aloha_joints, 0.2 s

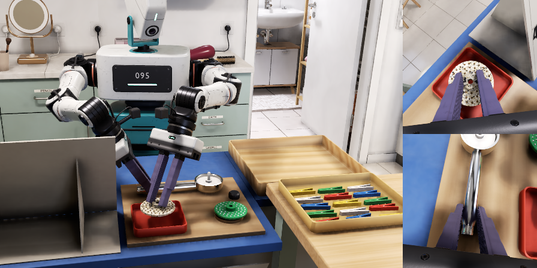R joints 83 0 -55 37 -93 91 -65, 595 51 35, -9 52 -85, 99 17 0, 25. L joints 94 9 -79 36 -93 67 -7, 750 81 77, 46 -30 -84, -54 -84 0, 24. Torso joints 194. Base. Camera 1777 137 634, -93 4 -35, 4 100 2
[1.641, 0.160, -1.380, 0.627, -1.631, 1.170, -0.116, 0.19, 1.447, -0.007, -0.967, 0.650, -1.626, 1.587, -1.128, 0.19, 0.194, 0.000, 0.000, 0.000]

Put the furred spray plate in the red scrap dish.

[1.621, 0.167, -1.385, 0.642, -1.637, 1.152, -0.109, 0.00, 1.446, -0.008, -0.968, 0.647, -1.628, 1.586, -1.130, 0.00, 0.194, 0.000, 0.000, 0.000]
